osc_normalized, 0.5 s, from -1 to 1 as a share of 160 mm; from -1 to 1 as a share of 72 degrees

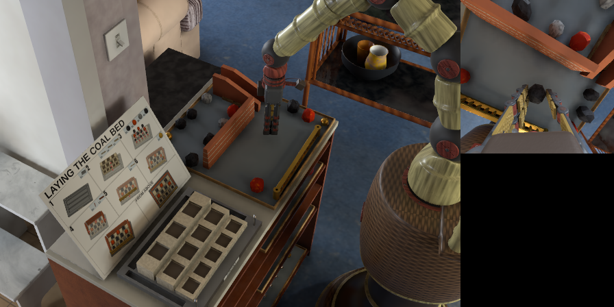R 536 -178 74, 0 1 -100, 27 -96 -1, 40. Base. Camera 297 1135 1369, 18 -65 -73, -96 -28 1

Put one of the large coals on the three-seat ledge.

[0.224, 0.688, 0.139, 0.000, 0.000, 0.000, 0.53, 0.000, 0.000, 0.000]
